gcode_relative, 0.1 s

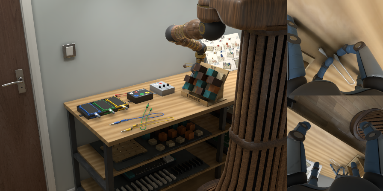R 411 -497 283, 0 0 -100, 0 100 0, 195, tips 0 -110 179, 109 0 179, 0 109 179, -109 0 179. L 717 -97 1, 0 0 -100, 98 19 0, 23, tips 0 21 163, 144 0 160, 0 -21 163, -146 0 158. Base. Camera -1331 1165 938, 85 -34 -39, -38 -93 -1

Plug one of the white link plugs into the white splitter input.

T2 G91 G1 X0.0 Y0.0 Z0.0 A0.0 B0.0 C0.0 S13.4
T2 M100 (thumb) 0.0 -2.0 0.0
T2 M100 (middle) 0.5 2.4 0.1
